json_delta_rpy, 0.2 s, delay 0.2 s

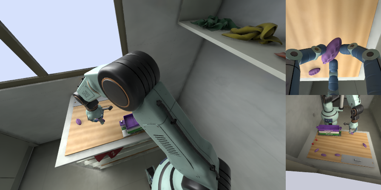R 420 359 950, 2 7 -100, -83 56 3, 27, tips 0 -23 146, 19 10 146, -17 10 145. Base. Camera 44 185 1552, 62 -21 -76, -32 -95 0

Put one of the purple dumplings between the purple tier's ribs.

{"arm": {"position": {"x": -9.5, "y": -27.5, "z": 15.8}, "rotation": {"roll": 0.4, "pitch": 0.6, "yaw": -7.5}, "grip": 0.08}}
